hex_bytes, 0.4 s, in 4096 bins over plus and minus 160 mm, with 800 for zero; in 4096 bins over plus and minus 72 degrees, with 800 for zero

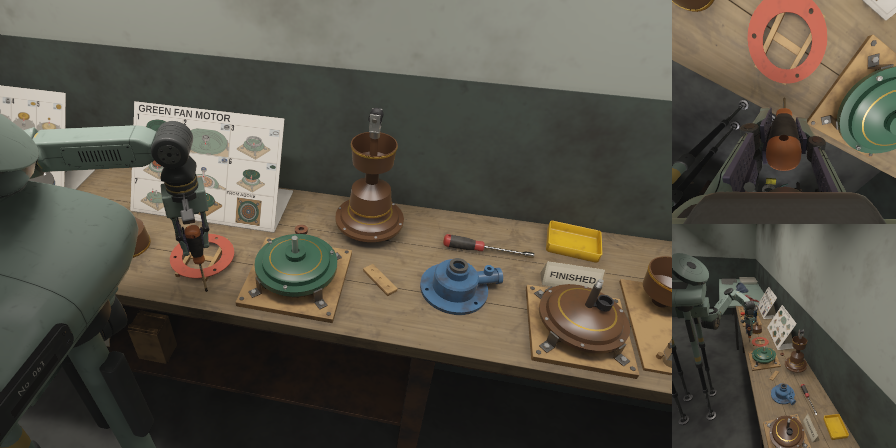R -302 772 843, 0 100 0, 95 0 31, 30. Base. Camera 934, 0 65 76, 100 -1 0

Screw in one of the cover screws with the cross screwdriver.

8498F76617FE7FC536D23800800800
